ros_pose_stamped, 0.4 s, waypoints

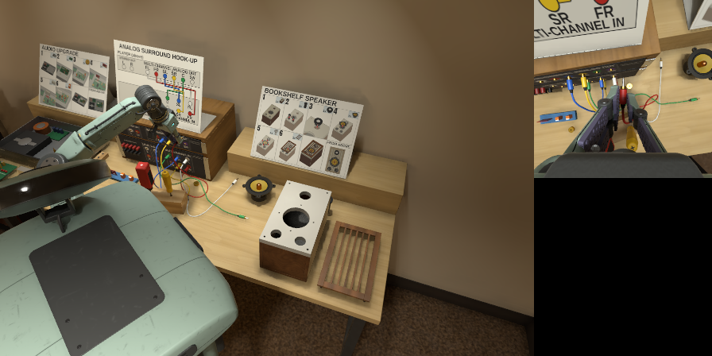R 583 -472 1074, 15 -35 -92, -94 -34 -2, 11. Base. Camera -506 -9 1921, 56 -47 -68, -64 -76 1
pose: {position: {x: 0.5835, y: -0.4725, z: 1.0736}, orientation: {x: 0.801, y: -0.566, z: 0.165, w: 0.103}}
gripper: {position: 0.0111}
base: {forward: 0.0000, left: 0.0000, turn_left: 0.000}

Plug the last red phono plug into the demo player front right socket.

pose: {position: {x: 0.6817, y: -0.4255, z: 1.0593}, orientation: {x: 0.854, y: -0.499, z: 0.127, w: 0.072}}
gripper: {position: 0.0002}
